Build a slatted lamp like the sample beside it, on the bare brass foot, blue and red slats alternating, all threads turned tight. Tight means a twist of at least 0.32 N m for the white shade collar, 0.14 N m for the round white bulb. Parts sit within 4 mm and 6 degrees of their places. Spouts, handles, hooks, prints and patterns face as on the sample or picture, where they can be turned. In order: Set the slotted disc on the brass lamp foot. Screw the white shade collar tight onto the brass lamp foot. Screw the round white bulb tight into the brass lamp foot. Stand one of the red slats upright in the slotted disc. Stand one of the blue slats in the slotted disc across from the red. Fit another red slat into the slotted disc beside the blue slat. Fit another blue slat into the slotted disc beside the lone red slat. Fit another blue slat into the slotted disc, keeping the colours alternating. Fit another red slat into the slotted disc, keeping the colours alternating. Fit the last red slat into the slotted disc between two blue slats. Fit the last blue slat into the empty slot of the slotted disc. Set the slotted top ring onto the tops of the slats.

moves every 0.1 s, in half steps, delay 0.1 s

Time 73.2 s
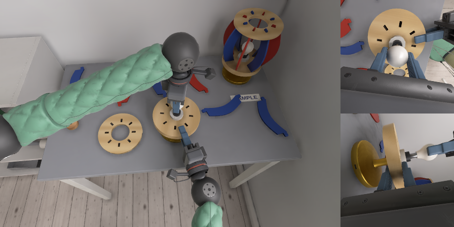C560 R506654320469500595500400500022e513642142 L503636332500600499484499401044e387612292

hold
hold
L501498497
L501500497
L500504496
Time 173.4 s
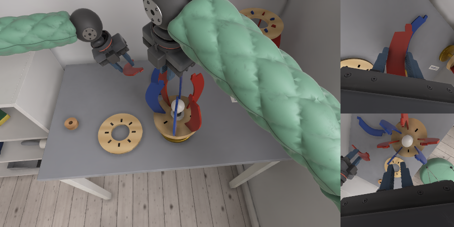C560 R493595328494597523569520430015e579572225 L454640376536592514586461534039e328567308

R443510461515490504500 L468496387478488477500
R443512461516490506500 L477498382478490477500
R443512461516492506500 L483502382478490477500
R444514462515492504500 L493510384477488475500
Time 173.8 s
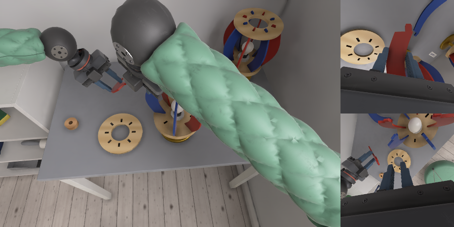C560 R480597320489594533573530439015e578578221 L448639352550586504575454547039e311559299

R442520468515490504500 L501518391480488476500
R442528477515490504500 L509522413482492482500
R446534484515490504500 L513520445488494488500
R453544498516490506500 L512512474494496492500
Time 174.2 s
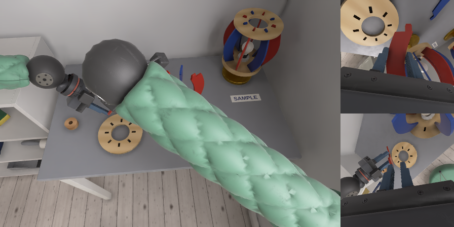C560 R468603314484589543576539447015e575584218 L448643333562578497564451559039e303557292

R463548511516492506500 L504504489
R476538514512494503500 L501498497500500500500
R485524510507496501500
R494512505
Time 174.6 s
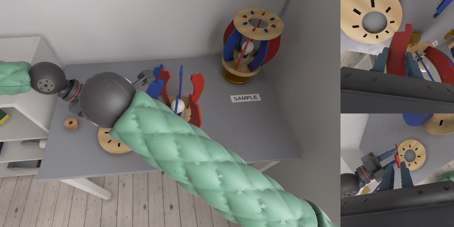C560 R461612317480584550577545456015e572590215 L449645331564577496562451561039e303558291

hold
hold
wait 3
R502496495
hold
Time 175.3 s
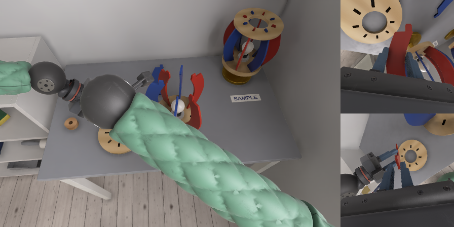C560 R461613317479584550577545456015e571591215 L449645331564577496562451561039e303558291

hold
R501498497
hold
R499498498500500500509
R500500500500498500500
R499502503
R498508505500496500500
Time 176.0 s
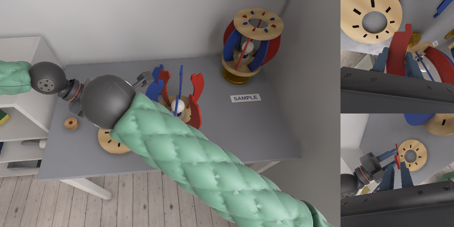C560 R461614317479584550578545456022e571591215 L449645331564577496562451561039e303558291

R497514508501496502500
R496520511
R494522512500498500500
R493522512
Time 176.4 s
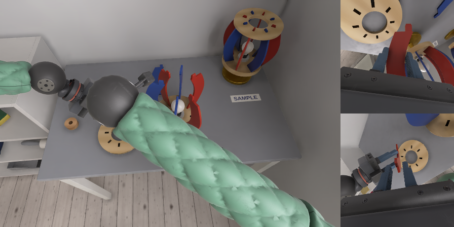C560 R460617320477584550578546458024e571592215 L449645331564577496562451561039e303558291

R494520512
R496516506
R497508504
R498502501e487506504
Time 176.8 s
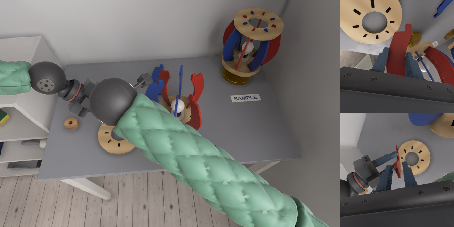C560 R459622322477584549579546459024e568593216 L449645331564577496562451561039e303558291

hold
hold
hold
R501498497500500500493
hold
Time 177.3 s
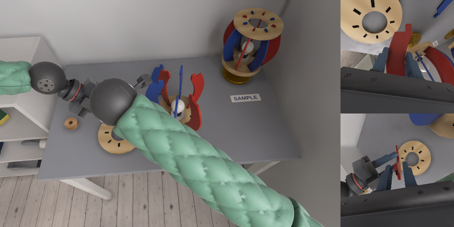C560 R458622323477584549579546459024e567593216 L449645331564577496562451561039e303558291

hold
R501496497500500500493
hold
R501496497500500500496
